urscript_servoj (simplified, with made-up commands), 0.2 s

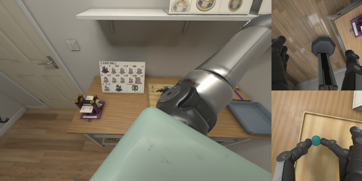R joints 34 120 -108 108 6 31 128, 189 -574 82, 43 33 -84, 73 -68 11, 17, tips 0 -19 145, 23 78 145, 0 15 146, -23 84 143. L joints 132 21 -130 83 -74 42 -126, 594 191 373, 0 0 -100, 0 -100 0, 126, tips 0 76 145, 23 -74 147, 0 -74 147, -23 -74 147. Torso joints 818. Base. Head -54 48. Camera 100 -66 703, 39 -54 -75, -81 -59 0
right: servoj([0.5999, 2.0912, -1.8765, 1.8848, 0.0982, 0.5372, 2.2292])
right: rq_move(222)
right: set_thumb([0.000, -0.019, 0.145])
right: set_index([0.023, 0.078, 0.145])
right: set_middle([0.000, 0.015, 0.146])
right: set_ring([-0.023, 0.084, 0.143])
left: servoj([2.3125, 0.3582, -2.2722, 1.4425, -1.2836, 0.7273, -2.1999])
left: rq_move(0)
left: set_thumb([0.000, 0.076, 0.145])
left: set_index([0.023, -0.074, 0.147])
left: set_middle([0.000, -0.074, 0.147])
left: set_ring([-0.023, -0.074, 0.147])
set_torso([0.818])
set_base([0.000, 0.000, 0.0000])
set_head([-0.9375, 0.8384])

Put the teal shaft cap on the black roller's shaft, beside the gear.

right: servoj([0.6790, 2.0540, -1.9105, 1.9330, 0.1640, 0.5390, 2.2953])
right: rq_move(252)
right: set_thumb([0.000, -0.011, 0.141])
right: set_middle([0.000, 0.002, 0.141])
right: set_ring([-0.023, 0.081, 0.144])
set_base([0.000, 0.000, -0.0001])
